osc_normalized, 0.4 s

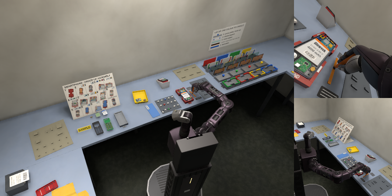R 585 -350 875, 15 -2 -99, 97 17 14, 0, tips 12 34 104, 22 47 106, 5 46 106, -9 36 47, -18 35 43. Base. Camera -699 486 2276, 67 -20 -72, -28 -96 1

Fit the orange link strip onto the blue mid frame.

[-0.045, 0.256, 0.148, 0.002, 0.001, -0.025, 1.00, 0.004, -0.006, 0.006, -0.002, -0.013, -0.003, -0.003, -0.012, -0.007, 0.000, 0.000, 0.000, 0.000, 0.000, 0.000, 0.000, 0.000, 0.000]
